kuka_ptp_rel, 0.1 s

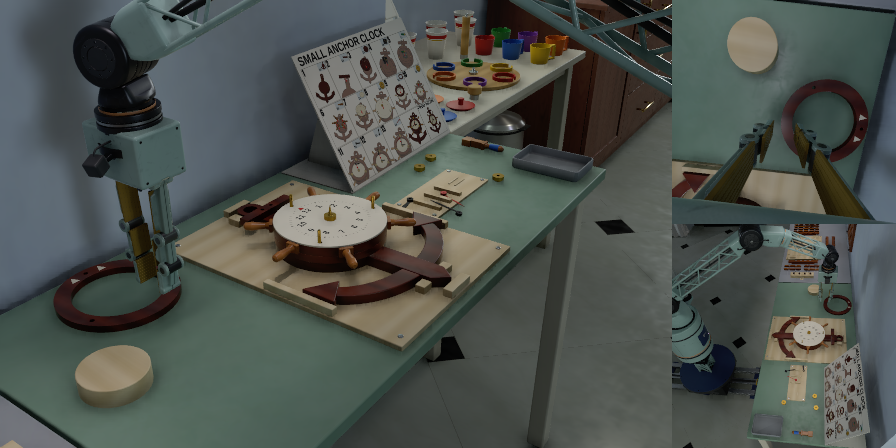R joints -16 57 61 -1 63 108, 990 275 67, -2 -2 -100, 100 -3 -2, 42. Torso joints 38. Base. Camera 175 898 657, 53 -71 -46, -80 -60 -1

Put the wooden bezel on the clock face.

PTP_REL {A1 0.01, A2 0.32, A3 -0.07, A4 0.04, A5 -0.26, A6 -0.03}
